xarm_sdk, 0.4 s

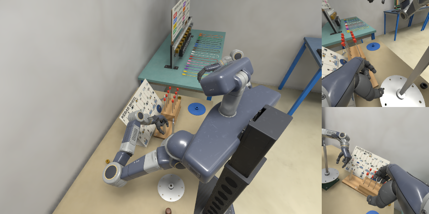R 332 -291 1082, 0 42 -91, 79 55 26, 50, tips 15 14 124, 21 80 125, 4 79 126, -12 80 122, -28 82 109. L 340 57 900, -46 -18 -87, -36 93 0, 31, tips 15 -15 124, 15 -78 125, 7 -44 71, -10 -40 62, -22 -39 55. Base. Camera -149 499 1753, 54 -46 -71, -67 -74 -4
right.set_servo_cartesian([332.4, -291.2, 1082.3, 164.2, -19.2, 130.2])
right.set_gripper_position(445)
right.move_thumb(14.9, 14.2, 124.5)
right.move_index(21.0, 79.5, 125.2)
right.move_middle(4.0, 79.4, 125.6)
right.move_ring(-12.5, 79.9, 121.7)
right.move_little(-27.6, 81.7, 109.3)
left.set_servo_cartesian([340.1, 57.2, 900.1, 179.9, -29.5, -158.8])
left.set_gripper_position(275)
left.move_thumb(14.7, -15.2, 124.4)
left.move_index(14.6, -78.4, 125.4)
left.move_middle(6.5, -44.2, 71.1)
left.move_ring(-10.0, -40.0, 61.8)
left.move_little(-21.9, -39.1, 55.5)
base.move(0.0, 0.0, 0.0)

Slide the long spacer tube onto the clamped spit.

right.set_servo_cartesian([332.3, -291.6, 1082.2, 164.2, -19.3, 130.2])
right.set_gripper_position(441)
right.move_thumb(15.1, 14.2, 124.1)
right.move_index(21.0, 78.8, 125.9)
right.move_middle(4.0, 79.3, 125.6)
right.move_ring(-12.5, 79.5, 121.7)
left.set_servo_cartesian([424.6, 25.2, 909.3, 180.0, -29.9, -152.0])
left.set_gripper_position(278)
left.move_thumb(14.8, -15.6, 124.5)
left.move_middle(6.5, -43.6, 74.2)
left.move_ring(-10.0, -39.9, 64.5)
left.move_little(-21.9, -40.1, 58.3)
base.move(-0.1, 0.0, 0.0)
